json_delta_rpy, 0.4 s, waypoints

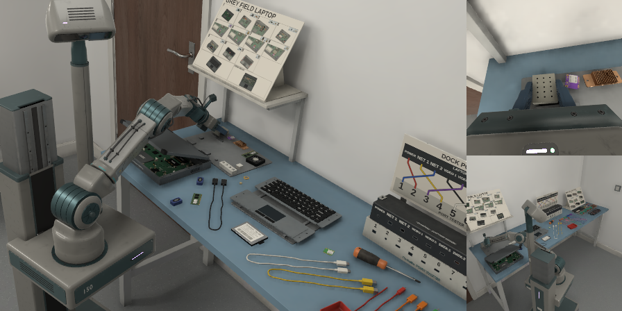R -39 824 30, 23 74 -64, 95 -30 -1, 42. Base. Camera 1124 -801 1013, -49 73 -48, 80 59 8

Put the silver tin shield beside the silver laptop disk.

{"arm": {"position": {"x": 19.7, "y": -25.2, "z": 53.5}, "rotation": {"roll": -0.4, "pitch": 0.2, "yaw": -3.4}, "grip": 0.30}}
